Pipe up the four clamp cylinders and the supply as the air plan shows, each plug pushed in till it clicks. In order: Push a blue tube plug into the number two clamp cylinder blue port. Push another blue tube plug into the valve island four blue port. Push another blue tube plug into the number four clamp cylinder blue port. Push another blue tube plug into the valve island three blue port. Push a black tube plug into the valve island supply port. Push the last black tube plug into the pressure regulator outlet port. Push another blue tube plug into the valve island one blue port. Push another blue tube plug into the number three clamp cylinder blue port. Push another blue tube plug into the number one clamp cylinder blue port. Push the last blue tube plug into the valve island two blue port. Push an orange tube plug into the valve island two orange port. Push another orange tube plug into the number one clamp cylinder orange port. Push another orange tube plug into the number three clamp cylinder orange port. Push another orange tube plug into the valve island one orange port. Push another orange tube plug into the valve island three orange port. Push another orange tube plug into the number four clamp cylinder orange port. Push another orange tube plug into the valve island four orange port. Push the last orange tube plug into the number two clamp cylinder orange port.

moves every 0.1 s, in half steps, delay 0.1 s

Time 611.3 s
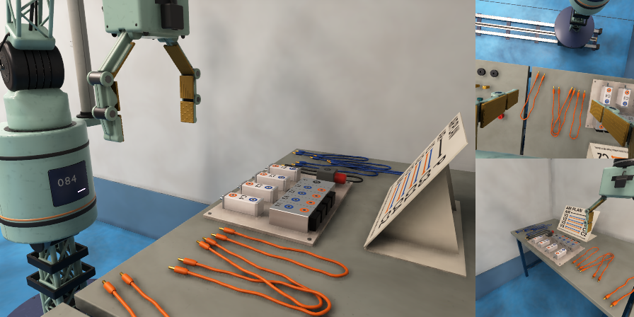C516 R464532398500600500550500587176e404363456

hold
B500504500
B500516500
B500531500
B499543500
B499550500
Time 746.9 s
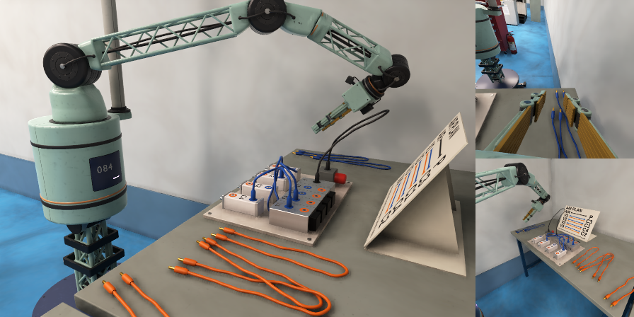C516 R585568585443565550565498576050e523467541

R502576512504496506500
R502562504504500504500
R500538500
R500518500
R500506500
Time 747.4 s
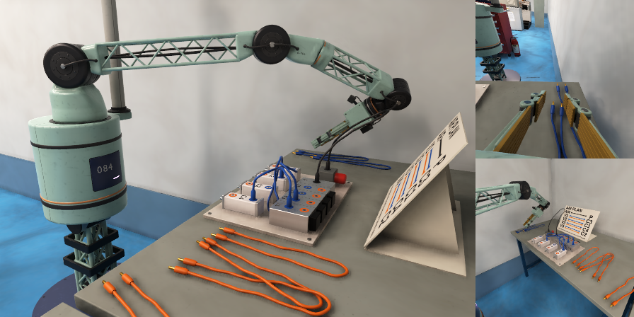C516 R586583587439561549563500578050e527490543

hold
hold
hold
hold
R500516500500500500472
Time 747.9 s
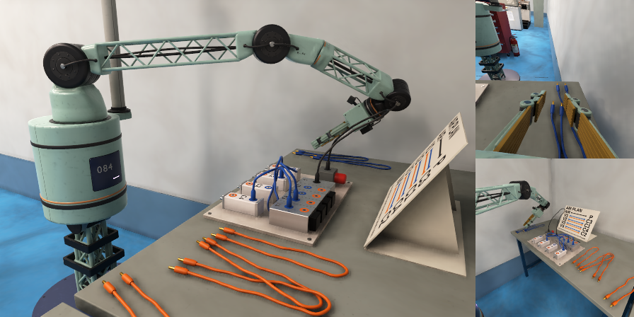C516 R586583587439562550563500578050e527490543

R500532500500498500500
R500538502
R500532502
R500530500
R500528500
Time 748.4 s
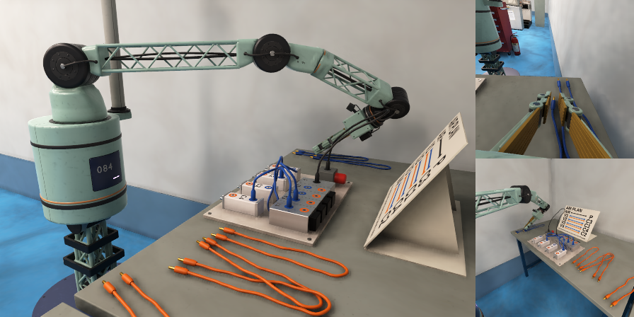C516 R586591588438562549562500578022e527497543

R500520500
R500516500
R500512500
R500506500
hold
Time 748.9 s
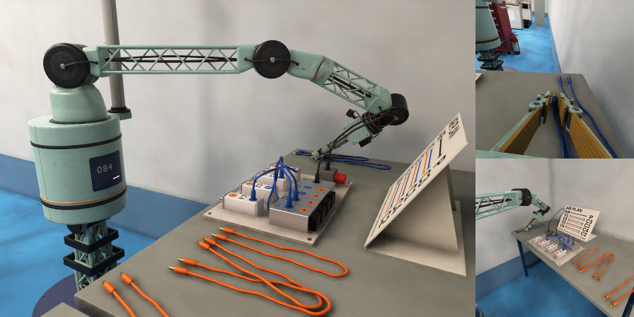C516 R586596588438561549562500578022e527502543

R502500500500500500478
hold
R500500500
hold
hold
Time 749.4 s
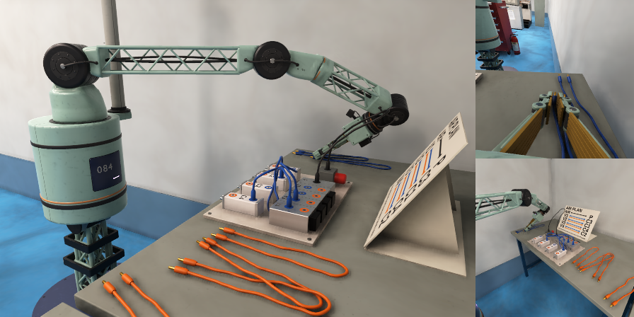C516 R586596588438561549562500578012e527502543

hold
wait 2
R500482498
R498462494
R494434478500496496500
R489420462502492490500
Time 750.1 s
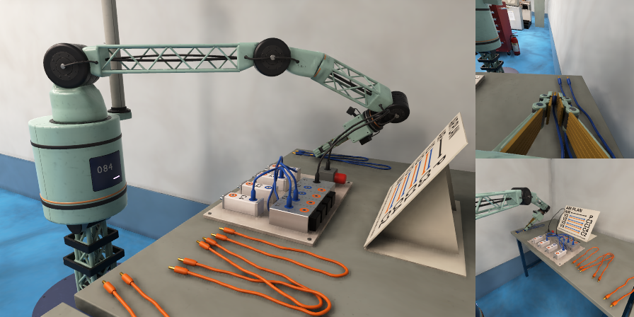C516 R586592587438561550563500578011e527498543

R485426446502486482500
R483446440504478476500
R483460442505474474500
R483464448503474472500
R483468450503474472500
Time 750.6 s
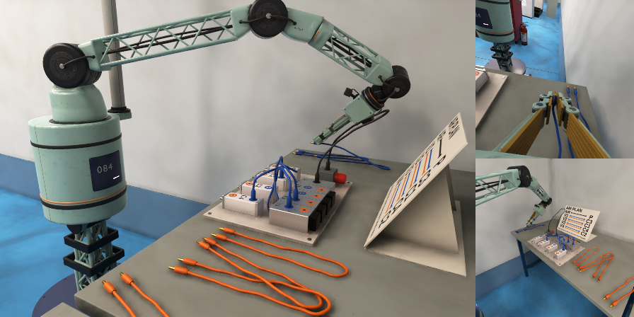C516 R582575574443568546550485585011e523468537

R483468450503474470500
R485472450503474470500
R483470448503474472500
R481472448505476472500
R479474448505476472500
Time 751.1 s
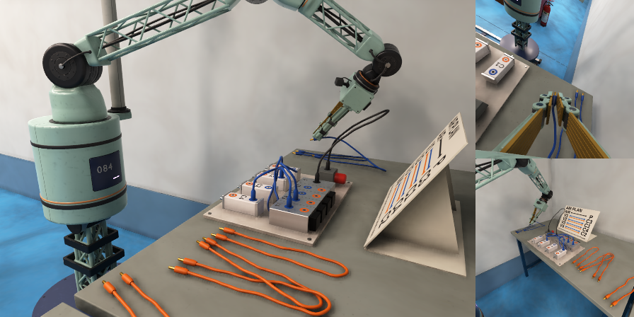C516 R577567560454580539524469592011e514442532

R477478448505476472500
R477482448503476472500
R473484447505476472500
R473486447505476472500
R471488447505476474500
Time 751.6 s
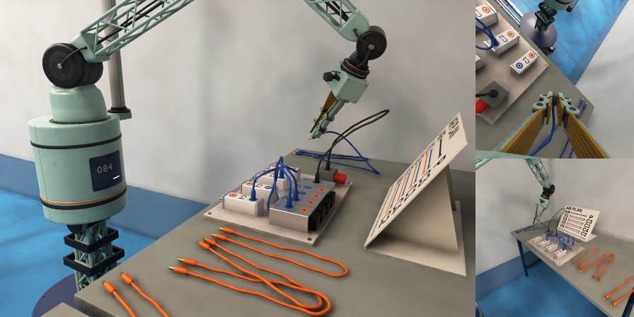C516 R570562545469588537490459590011e499417523

R471488449505476474500
R469488447505476474500
R471488445505476472500
R471490445505478474500
R469490447505478474500
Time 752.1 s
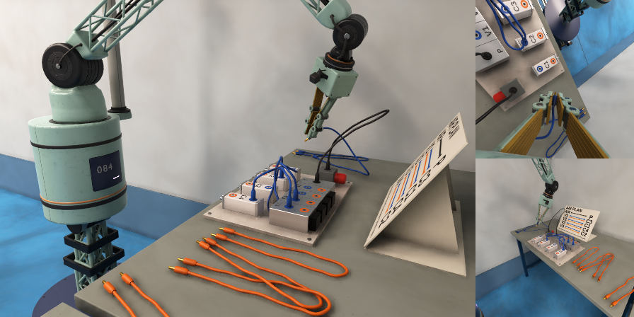C516 R563559531483591538462459583011e489405516

R471492447505476474500
R473492447505476474500
R475494444507476474500
R475494442507476474500
R479498442507478474500
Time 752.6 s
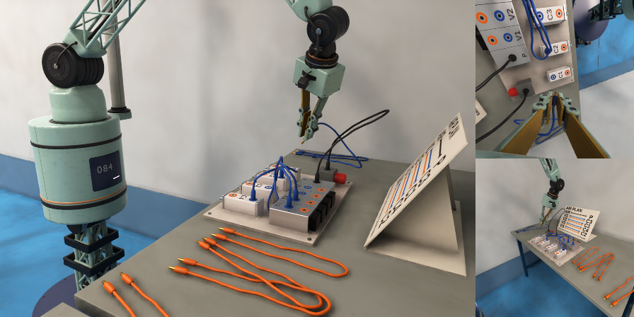C516 R555557515499590543433468567011e477394502

R481502442507478474500
R485506442507476474500
R489506440507476472500
R493510438507478472500
R493512436509478474500
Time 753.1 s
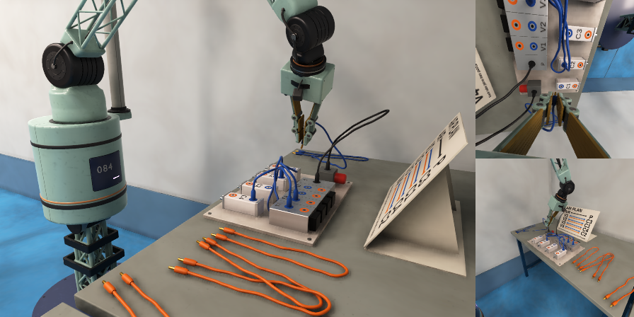C516 R551558501511586549415482550011e472395490

R493514426509478474500
R492518412508480476500
R494524404506488482500
R494530408504494490500
R497536434
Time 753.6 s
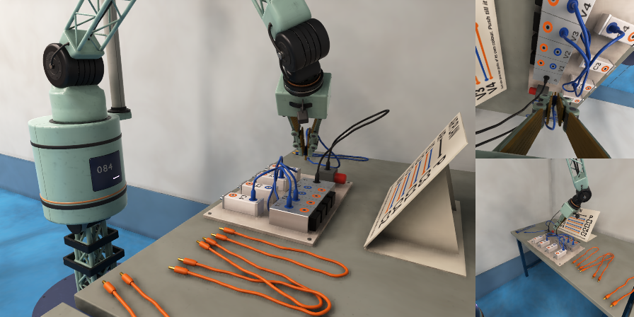C516 R549562479519579558405499532011e470404470

R499540464
R502540488
R504536498
R502524502
R500512502
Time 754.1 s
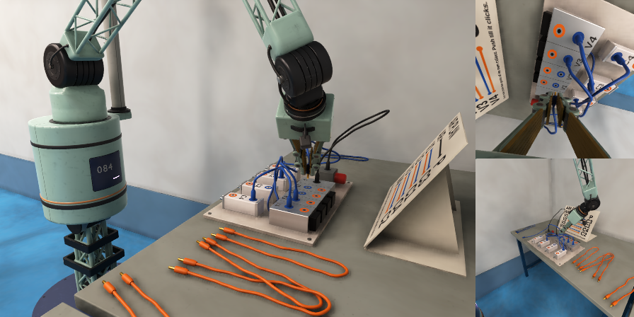C516 R549572469520578560405500531011e473413461

R500502500498500500500
hold
hold
hold
hold
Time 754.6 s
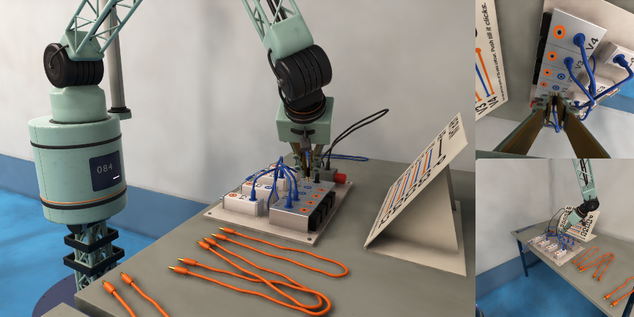C516 R549574469520579559405500532011e473414462

hold
hold
hold
hold
hold
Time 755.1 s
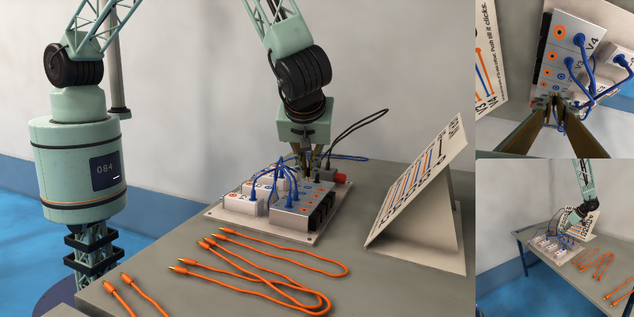C516 R549574470520579559405500532011e473414462

hold
hold
hold
hold
hold
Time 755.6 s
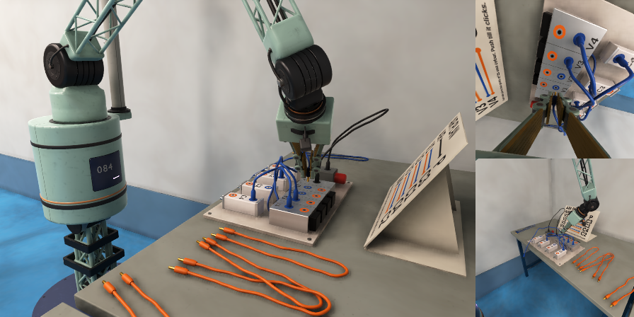C516 R549574470520579559405500532011e474414462

hold
hold
hold
hold
hold
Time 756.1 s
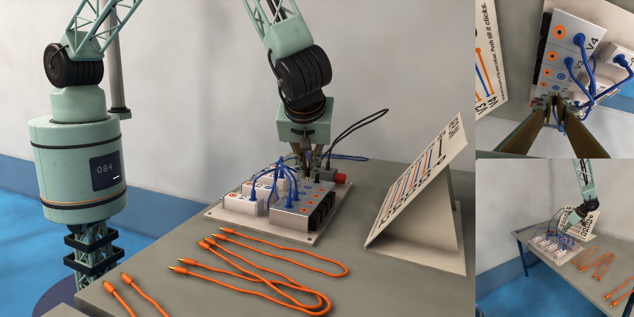C516 R549574470520579559405500532011e473414462

hold
hold
hold
R500512500
R500524502
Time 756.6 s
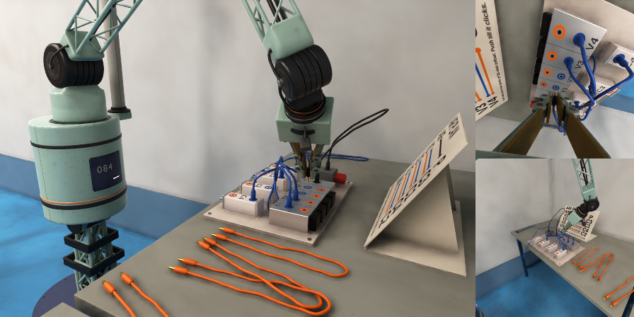C516 R549574470520579559405500532011e474414462

R500530502
R500526500
R500516498
hold
hold
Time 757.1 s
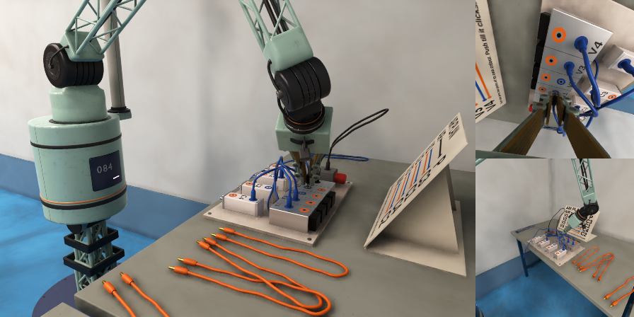C516 R549580469520578559405500532011e476418460

hold
hold
R498500502490500504500
R498498502480500508500
R498498502472500511500
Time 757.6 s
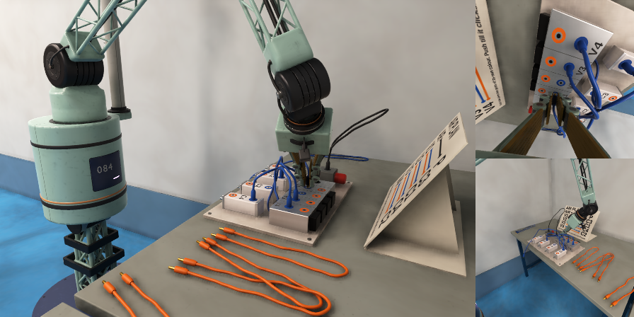C516 R549580470519580557405500532011e476417461

R500500500474498511500
R500504500486498506500
R500510500
R500518498
R500522500
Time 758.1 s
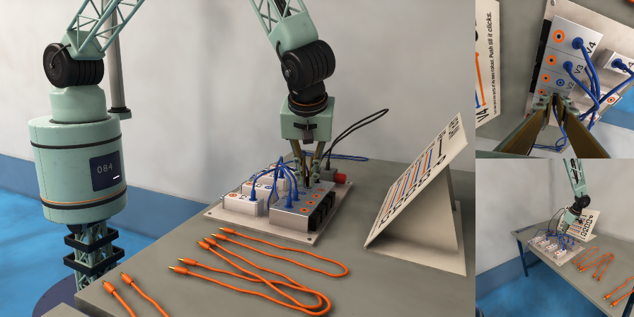C516 R549580470514589543405500531011e476411470

R500520500
hold
R500514502496500502500
hold
R500512502496500502514
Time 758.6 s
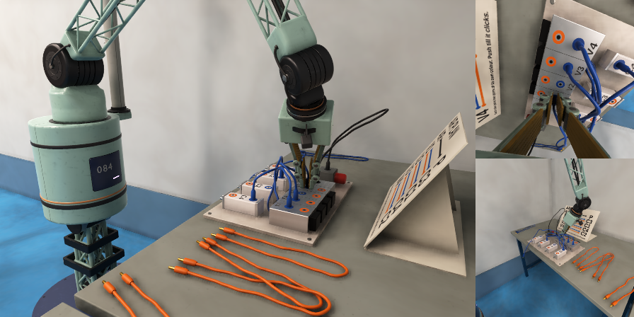C516 R549581470515589544405500531011e477411470

R500506502498500500509
R500500502
R500496502
hold
hold
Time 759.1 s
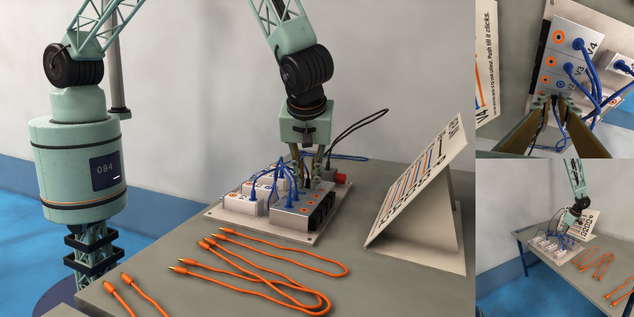C516 R549581470515589543405501531020e477411470

hold
hold
hold
R496484494498500500500
R494462486498502498500
R490430478496504494500
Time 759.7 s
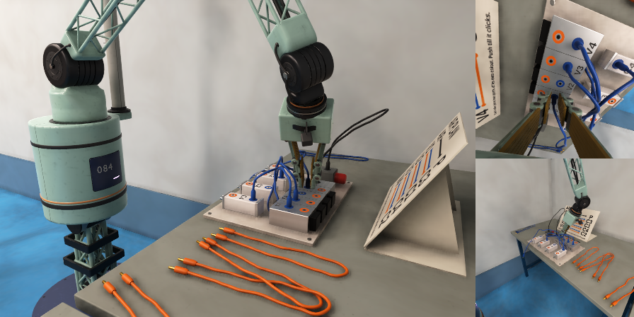C516 R548579469515590542405501531020e474407471

R487410474494506492500
R482406490492512498500
R478422510490518506500
R477452534486522514500
R475478548486528518500
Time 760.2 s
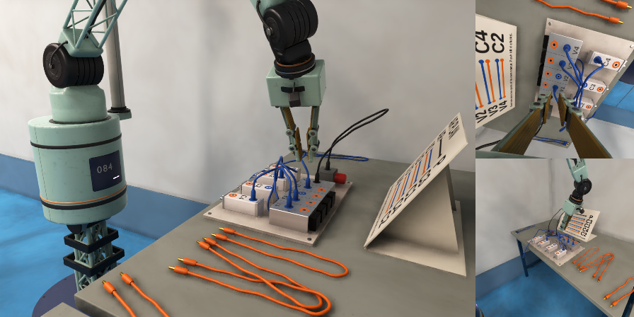C516 R544559467521591535409506540020e462391478

R473494557486530518500
R471498557486530518500
R469498561484532514500
R469500561484534512500
R465498563486534508500
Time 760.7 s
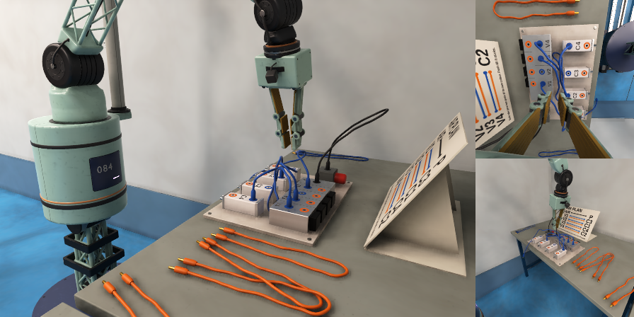C516 R537555481516597517424501565020e457380497

R467498565488534504500
R465500565490534502500
R465500563492534500500
R461502563496536496500
R461500565500536494500
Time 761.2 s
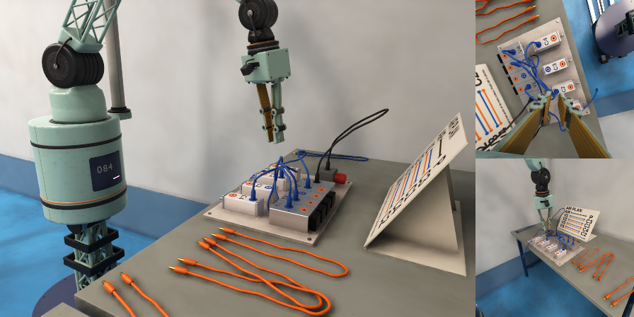C516 R526555500518598500452509587020e451370517

R461500563504536492500
R463500561506536492520
R461502561508536492500
R463502563510536490500
R463506563512534492500
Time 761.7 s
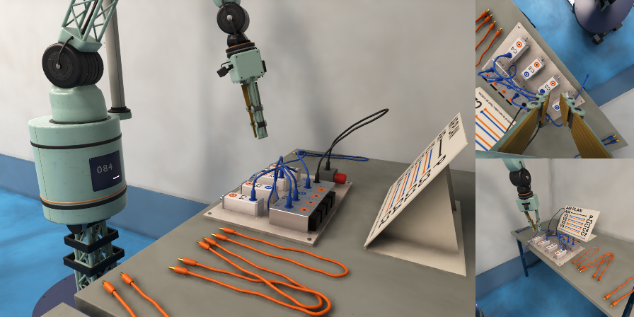C516 R517555515525597496481509598035e446366526

R465512565512534492500
R475528568514536494500
R483544570516534496500
R491558568518534498500
R491560568520532498500
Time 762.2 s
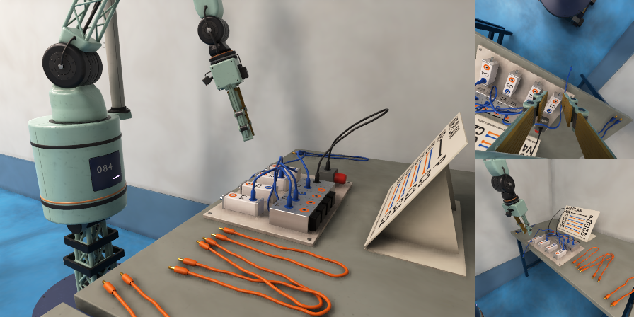C516 R508562531532595496515499599040e450368536

R487566562522530500500
R485574552522528502500
R487590540518520506500
R493600526512512510500
R494602512508506514500
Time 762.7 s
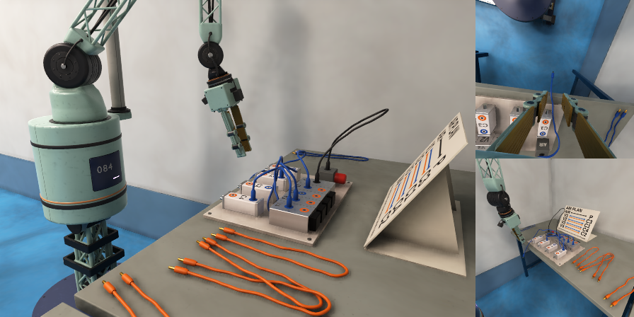C516 R505584547531595502543484589040e476388545

R488590504504500514500
R486568498502498510500
R488550500500500508500
R492528500
R496514500
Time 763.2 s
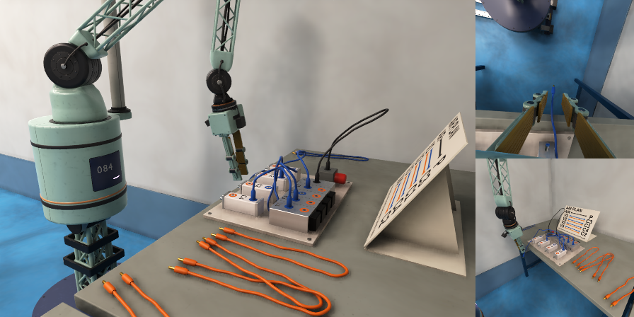C516 R502604548521598504546487588040e490403545

hold
hold
hold
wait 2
R500520502500500502486
R502540502
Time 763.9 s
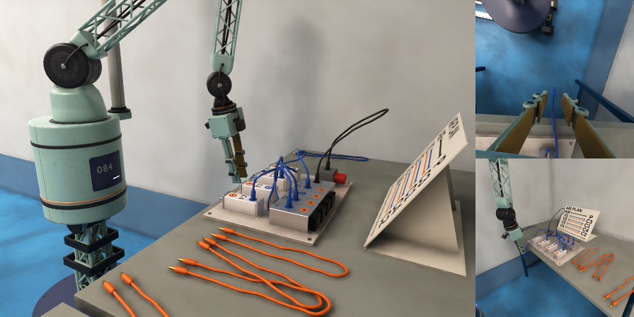C516 R502604548521598504546487588040e491404545

R506548502
R506542502
R504534502
R506526500
R502514500
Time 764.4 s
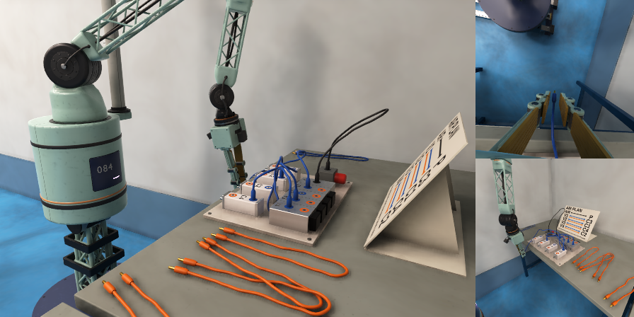C516 R503615549520598504546487588026e499415546

R502506500
R500502500
R500502500500500498474
hold
hold
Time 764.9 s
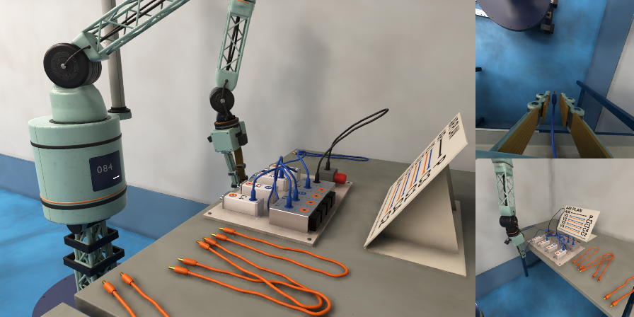C516 R503617549520598504546487588026e501417546

hold
hold
hold
hold
hold
R500480500
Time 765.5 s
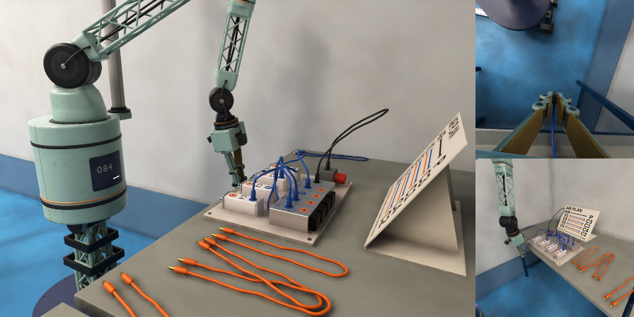C516 R503617549521598504546487588011e501418546

R500458500
R500426496500498500500
R502408490
R504398476496494496500
R509400462492490492500
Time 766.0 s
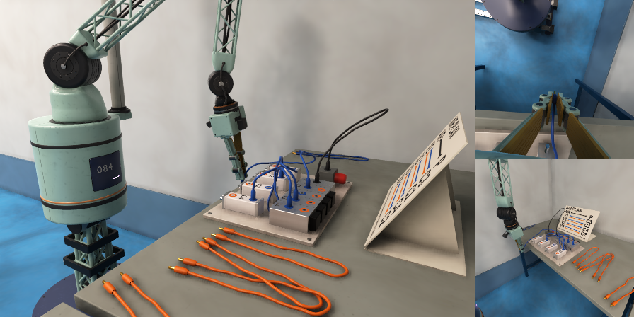C516 R503600547522598504544487589011e490403544

R513406448490488488500
R513410438490486488500
R517414432488486486500
R519416430488488486500
R517418430486488486500
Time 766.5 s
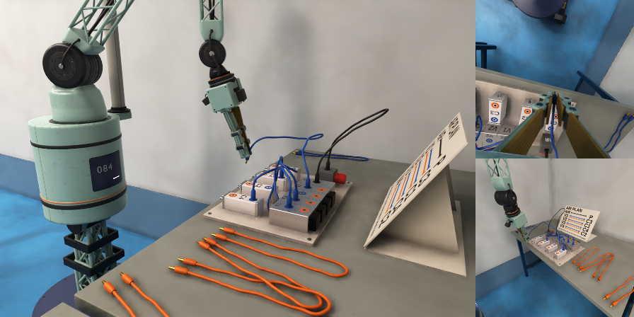C516 R507575532532595499531490594011e467380534

R517422424486488486500
R516440414486486486500
R518462402488486486500
R520484394488490488500
R520500392490492488500
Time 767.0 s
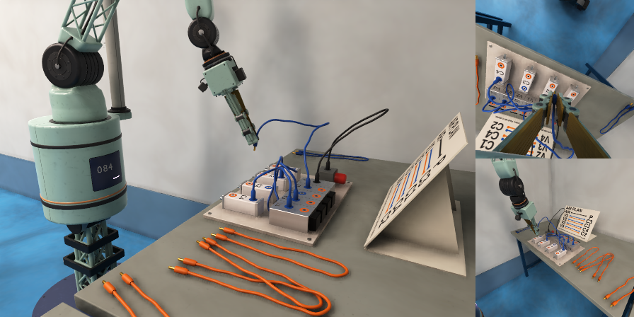C516 R512559509544590496517496598011e449368521

R522518392492496492500
R522530396
R520540416496502498500
R519548438
R515550464
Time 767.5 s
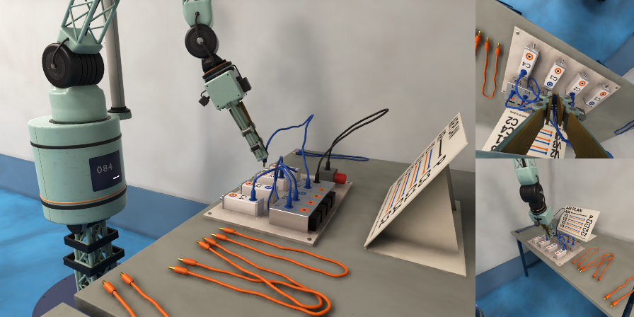C516 R517566483547588495514499599011e453375500

R512544482
R506526494
R502512498
R500504500
hold
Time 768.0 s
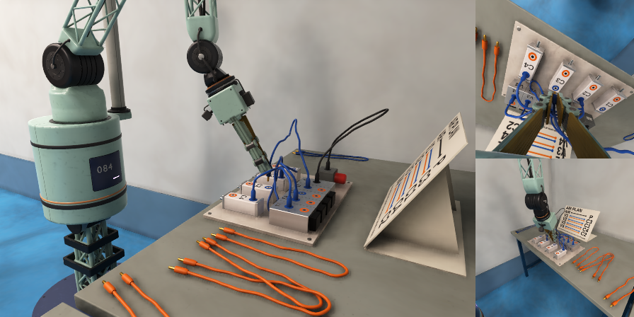C516 R519574479548587493515500599011e461383494

hold
hold
hold
hold
hold
